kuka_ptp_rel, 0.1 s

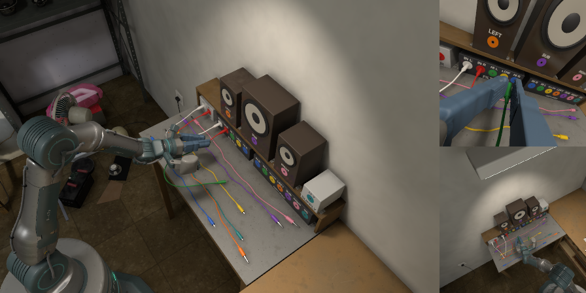R joints -37 25 121 42 -43 149, 624 305 146, 93 14 -33, 19 -97 13, 10. Torso joints 23. Base. Camera 456 -517 1167, 16 60 -78, 95 -30 -3

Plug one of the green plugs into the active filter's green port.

PTP_REL {A1 -0.03, A2 3.50, A3 -3.16, A4 -0.64, A5 0.86, A6 0.13}
GRIP(0.0)
